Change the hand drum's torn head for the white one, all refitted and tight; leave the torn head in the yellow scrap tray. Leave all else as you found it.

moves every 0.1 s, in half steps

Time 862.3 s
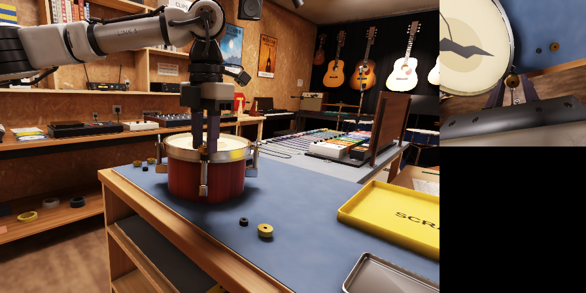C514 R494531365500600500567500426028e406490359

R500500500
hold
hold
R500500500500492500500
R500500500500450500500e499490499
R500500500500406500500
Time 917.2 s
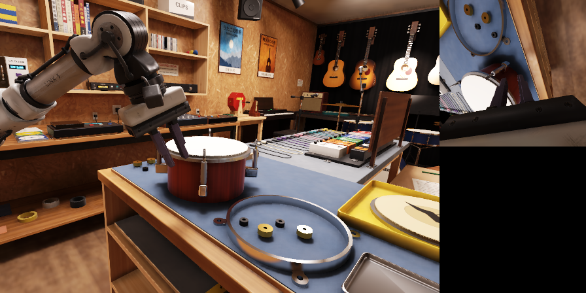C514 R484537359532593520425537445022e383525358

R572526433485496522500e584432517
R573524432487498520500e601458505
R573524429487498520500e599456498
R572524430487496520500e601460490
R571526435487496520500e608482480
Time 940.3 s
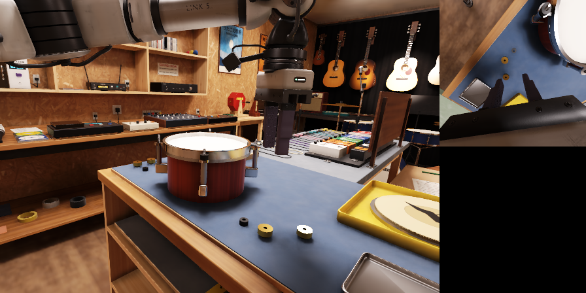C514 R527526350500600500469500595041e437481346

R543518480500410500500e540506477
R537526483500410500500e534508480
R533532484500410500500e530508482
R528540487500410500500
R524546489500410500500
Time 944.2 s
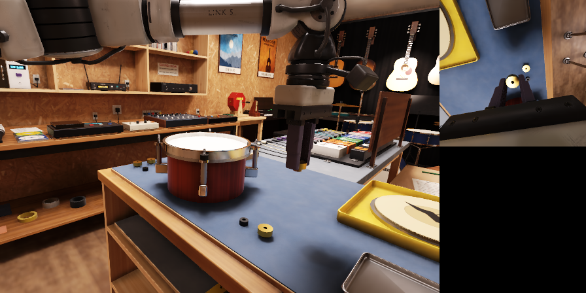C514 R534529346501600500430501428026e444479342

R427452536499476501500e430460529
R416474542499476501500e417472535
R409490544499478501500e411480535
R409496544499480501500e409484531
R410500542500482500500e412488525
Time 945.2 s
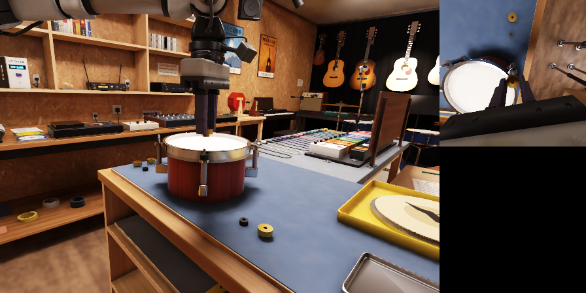C514 R495522365501600500458500409026e405469353

hold
hold
hold
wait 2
R500518500
R497534500501502501500
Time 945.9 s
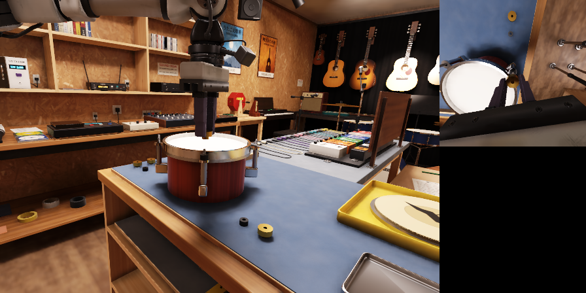C514 R494524365500600500457500409026e405470354

R497534500
R497524500
R497518500
R500516500
hold
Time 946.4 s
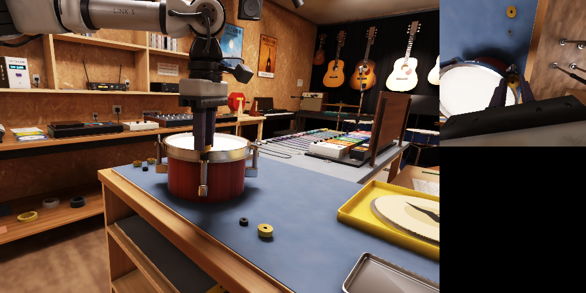C514 R494531365500600500457500410026e404473355

hold
hold
R500504500
R500510500500508500500
R503510500500550500500e500510503
R503510500500594500500e497518506
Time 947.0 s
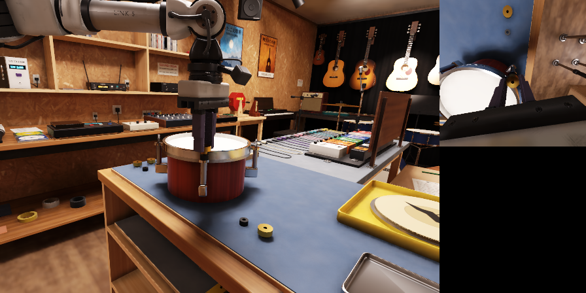C514 R494531365500600500444500417026e405474355

R501510499500616500500e498526509
R500510500500622500500e498526509
R501510499500622500500e496524507
R501510499500620500500e502524507
R501510499500622500500e499528507
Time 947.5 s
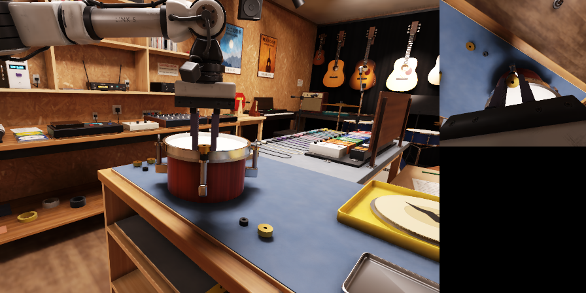C514 R494531365500600500401500513026e405480357

R501510499500622500500e499528507
R499510499500622500500e499526507
R499510499500622500500e500522506
R499510499500622500500e502518504
R499510499500620500500e502520504
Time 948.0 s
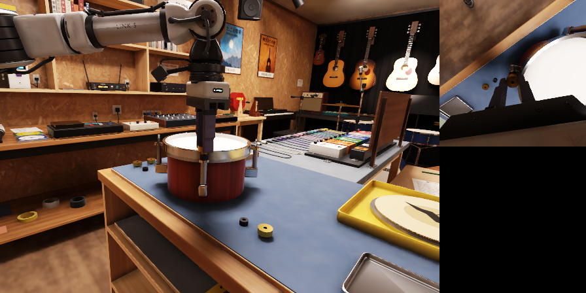C514 R495531365501600500469500595026e405485358

R499508499500620500500e502520504
R499508499500622500500e504518504
R500508500500622500500e503516503
R499508501501622501500e503516503
R499508501501622501500e503516503
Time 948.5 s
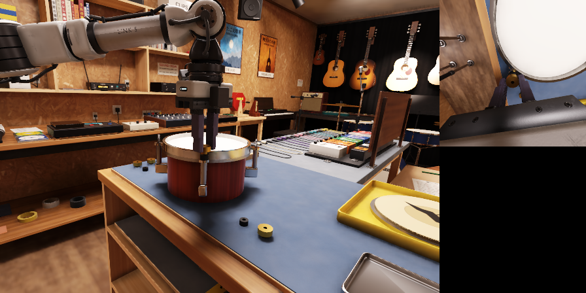C514 R494531365500600500564500577026e406489359

R499508501500622500500e503516503
R499508501500620500500e501512501
R500508503501620499500e499510501
R500508503501622499500e500516503
R501508501501614499500e500516503
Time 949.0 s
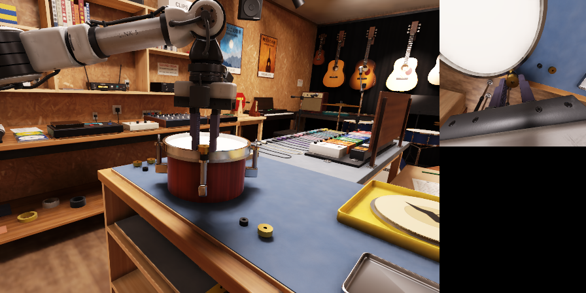C514 R494531365500600500593500464026e407492359

R501508501501572499500e501508501
hold
R501508501500504500500
hold
R501508501500500500510
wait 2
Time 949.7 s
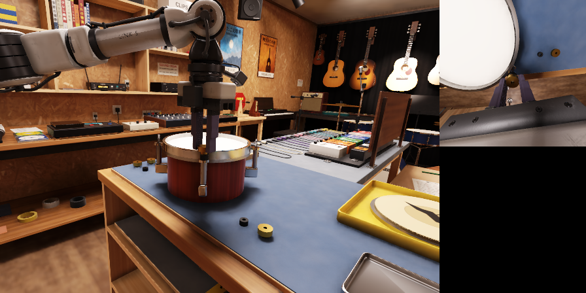C514 R494531365500600500578500437026e407492360

hold
hold
hold
R500500500500494500500
R500500500500454500500
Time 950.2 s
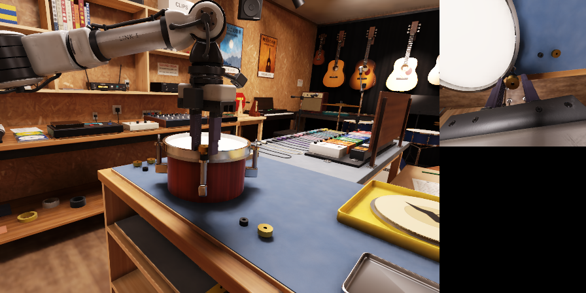C514 R494532365500600500579500439036e407493360

R500500500500410500500e499490499
R500500500500390500500
R500500500500386500500
R500500500500386500500e499488499
R500500500500386500500
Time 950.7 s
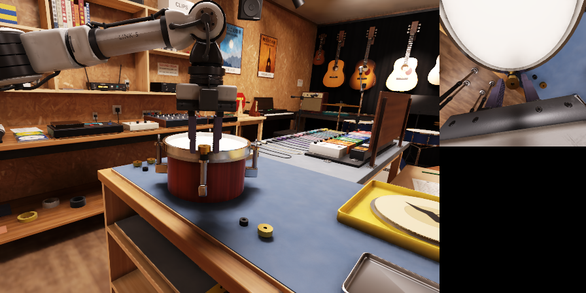C514 R494532365500600500595500530036e406491359

R500498500499386499500e499486499
R500500500497386500500
R500500500499386501500e499490499
R500500500500386500500
R500500500500386500500e497484497
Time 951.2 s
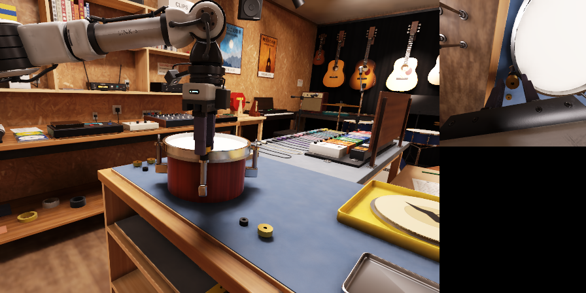C514 R494532365500600500519500598036e406488359

R500500500499386501500
R500500500499386501500e498482496
R500500500500386500500
R500500500500386500500e496482496
R500500500500386500500
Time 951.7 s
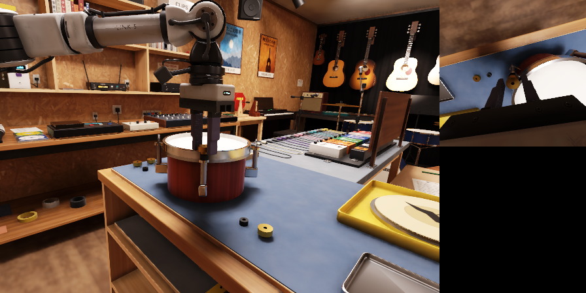C514 R494532365500600500430500572036e405483358

R500500500500386500500e498480496
R500500500500386500500
R500500500499386499500e497480494
R499500501497386500500
R499498501499386501500e498478493
